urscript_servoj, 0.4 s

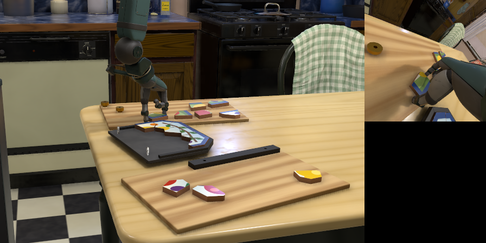R joints -46 88 103 -48 -5, 344 316 770, 4 -4 -100, 63 77 0, 44, tips 15 7 124, 15 87 125, 7 43 74. Torso joints 877. Base. Camera 409 -1138 1198, 1 96 -29, 100 0 2
servoj([-0.8107, 1.5357, 1.7918, -0.8333, -0.0938])
rq_move(139)
set_thumb([0.015, 0.007, 0.124])
set_index([0.015, 0.087, 0.125])
set_middle([0.007, 0.043, 0.074])
set_torso([0.877])
set_base([0.000, 0.000, 0.0000])

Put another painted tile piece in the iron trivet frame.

rq_move(196)
set_thumb([0.015, 0.014, 0.124])
set_index([0.015, 0.077, 0.125])
set_middle([0.007, 0.043, 0.075])
set_base([0.000, 0.000, 0.0004])
